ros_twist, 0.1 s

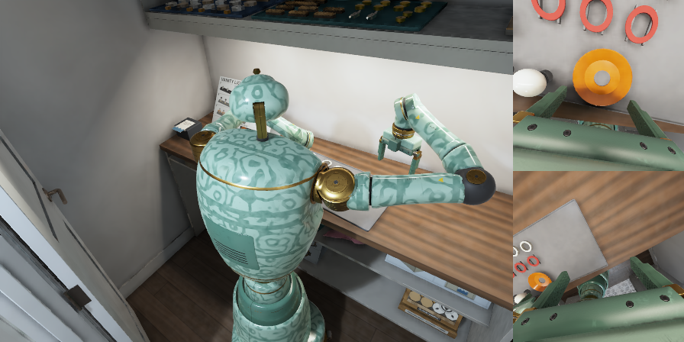R 370 -336 1087, -2 0 -100, -39 -92 1, 110. L 354 12 898, 0 2 -100, -17 -98 -2, 110. Base. Camera -541 -443 1772, 62 48 -63, 54 -83 -10

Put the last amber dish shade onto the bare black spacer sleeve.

right_twist: {linear: {x: 0.000, y: 0.000, z: 0.000}, angular: {x: 0.00, y: 0.00, z: 0.00}}
right_gripper: {position: 0.110}
left_twist: {linear: {x: -0.002, y: -0.002, z: -0.068}, angular: {x: 0.00, y: 0.00, z: 0.00}}
left_gripper: {position: 0.110}
cmd_vel: {linear: {x: 0.000, y: 0.000}, angular: {z: 0.00}}
